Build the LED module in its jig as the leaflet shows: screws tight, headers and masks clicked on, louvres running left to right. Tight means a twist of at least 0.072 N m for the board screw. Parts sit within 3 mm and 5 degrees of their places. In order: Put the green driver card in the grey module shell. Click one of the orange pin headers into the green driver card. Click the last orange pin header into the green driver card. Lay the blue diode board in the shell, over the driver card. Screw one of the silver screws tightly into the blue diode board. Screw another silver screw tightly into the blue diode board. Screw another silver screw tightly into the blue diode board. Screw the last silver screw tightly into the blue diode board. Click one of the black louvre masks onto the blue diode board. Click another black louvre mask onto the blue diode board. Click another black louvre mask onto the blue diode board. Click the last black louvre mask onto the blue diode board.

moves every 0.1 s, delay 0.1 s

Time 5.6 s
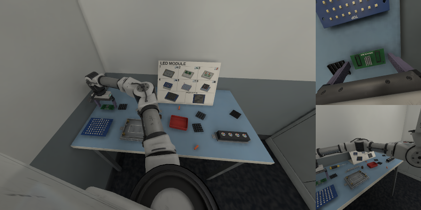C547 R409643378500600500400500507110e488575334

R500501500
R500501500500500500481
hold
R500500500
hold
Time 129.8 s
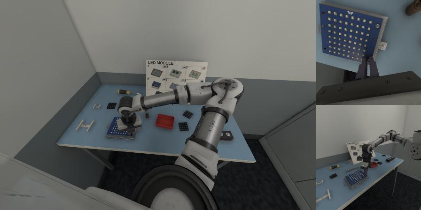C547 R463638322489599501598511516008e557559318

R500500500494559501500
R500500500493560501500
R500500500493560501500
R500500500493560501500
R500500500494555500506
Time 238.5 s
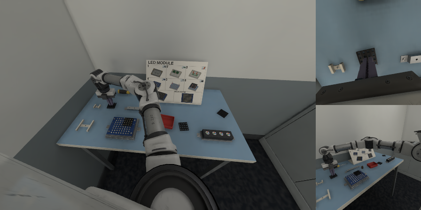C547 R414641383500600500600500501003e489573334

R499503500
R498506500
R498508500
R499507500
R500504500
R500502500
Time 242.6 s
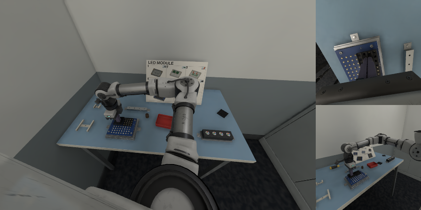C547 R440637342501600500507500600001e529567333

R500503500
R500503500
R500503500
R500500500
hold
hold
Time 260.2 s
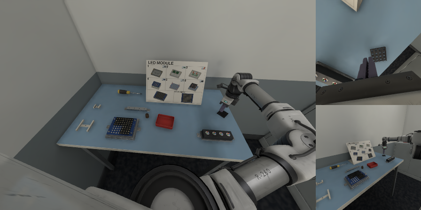C547 R608634364500600500575500566003e591571276

R507518503
R501512501501501500500
hold
R500501500
hold
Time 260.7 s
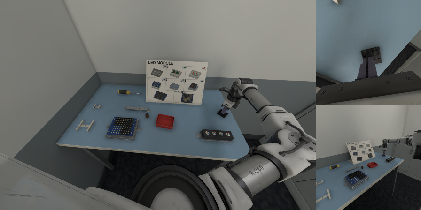C547 R611641365500600500577500564003e591574277

hold
R502502502
R504504504
R505506504
R504507503
R502507502
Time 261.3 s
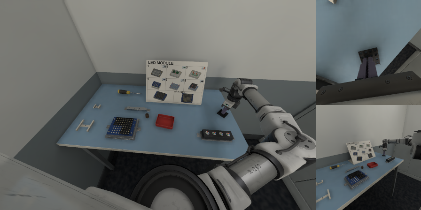C547 R612643366500600500577500564003e590575279

R501505501
R501506500
hold
R500505500500500500495
R500501501
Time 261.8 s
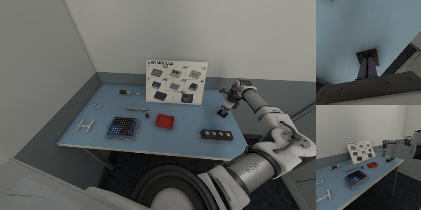C547 R613645366500600500577500564003e590576279

hold
hold
hold
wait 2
R500497500
R499493500500499500500
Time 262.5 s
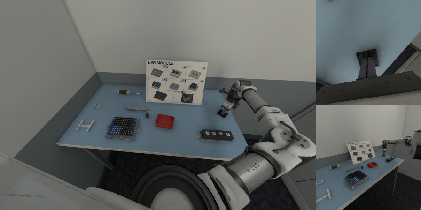C547 R613644366500600500577500564001e590576279

R498483500
R494476499500498500500
R482472496500496500500
R469474494500494500500
R455482491500493500500
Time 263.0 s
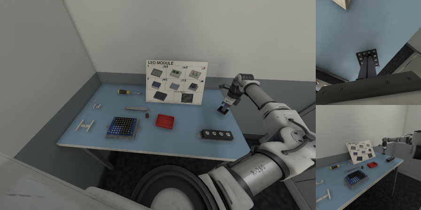C547 R605633365501600501572499569001e591569275

R444492489499493500500
R439498488499492500500
R437499488500492500500
R437500488500492501500
R437500488500492501500e499499503
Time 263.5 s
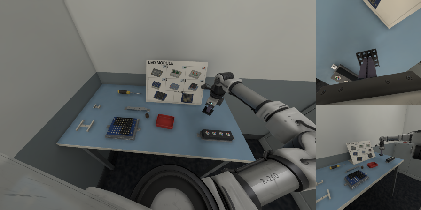C547 R573630358501600500562499579001e592564270

R437501488500492501500e498501507
R437501488500492501500
R437500488500492501500
R437500488499492500500
R437500488499492500500
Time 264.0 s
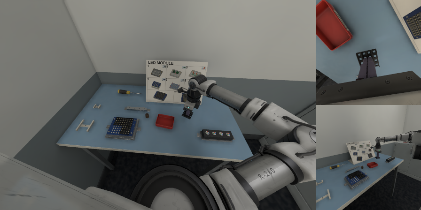C547 R539630351501600500549499587001e590563277

R437500488500492501500
R437500488500492501500
R437500488500492500500
R437500488500492500500
R437500487500492501500
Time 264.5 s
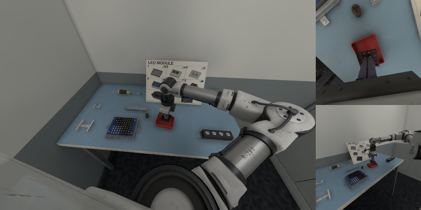C547 R506630343501600500536499593001e580560295

R437500487500492501500
R437500487500492501500
R437500487500492500500
R437500487500492500500
R437500487500492501500
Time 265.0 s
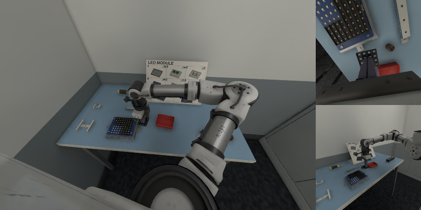C547 R472630336501600500521499598001e559559317

R438500488500492501500
R444500489500493500500e450505528
R451501489500494500500
R461504491500495501500
R471506494500497501500
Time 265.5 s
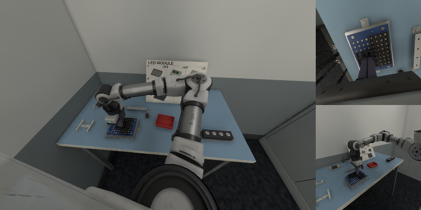C547 R444631330501600500509500600001e533561330

R484507497
R494508499500499500500
R499506500
hold
hold
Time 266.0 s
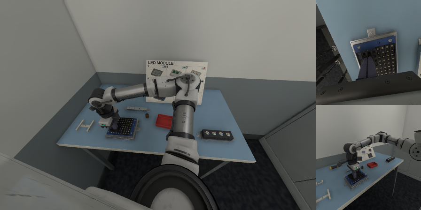C547 R440634329501600500507500600001e529563332

hold
R500500500
R498501498
R497503497
R499505498
R500505500
R501504501
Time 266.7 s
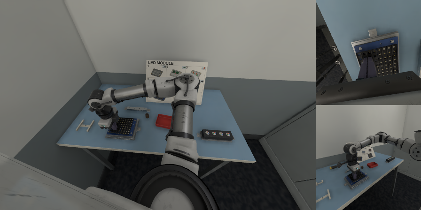C547 R439636328501600500507500600001e528564332

R501504502
R501504501
R501503500
R500503500
R500500500
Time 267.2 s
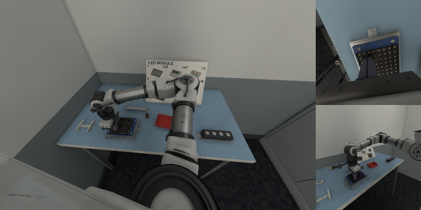C547 R439637328500600500507500600001e528564332

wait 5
R500503500
R500506500
R500509500
R500512500
R500514500
R500516500
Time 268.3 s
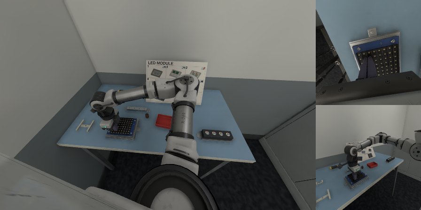C547 R439638329500600501507499600001e528565333

R500517500
R500516500
R500511500
R499506500
R499502500
